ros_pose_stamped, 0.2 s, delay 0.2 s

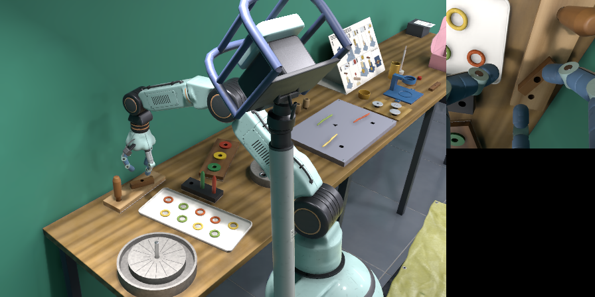R 582 103 139, 0 0 -100, 99 -12 0, 49, tips 0 -33 146, 28 16 146, -28 16 146. Base. Camera -550 981 1140, 55 -63 -54, -73 -68 4
pose: {position: {x: 0.5817, y: 0.1034, z: 0.1387}, orientation: {x: -0.747, y: -0.665, z: -0.002, w: 0.001}}
gripper: {position: 0.0487}
thumb: {thumb_x: 0.0000, thumb_y: -0.0325, thumb_z: 0.1464}
index: {index_x: 0.0279, index_y: 0.0163, index_z: 0.1462}
middle: {middle_x: -0.0277, middle_y: 0.0164, middle_z: 0.1462}
base: {forward: 0.0000, left: 0.0000, turn_left: 0.000}

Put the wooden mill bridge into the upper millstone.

pose: {position: {x: 0.6328, y: 0.0702, z: 0.0959}, orientation: {x: -0.806, y: -0.591, z: -0.003, w: 0.000}}
gripper: {position: 0.0490}
thumb: {thumb_x: 0.0000, thumb_y: -0.0333, thumb_z: 0.1463}
index: {index_x: 0.0287, index_y: 0.0168, index_z: 0.1462}
middle: {middle_x: -0.0283, middle_y: 0.0164, middle_z: 0.1459}
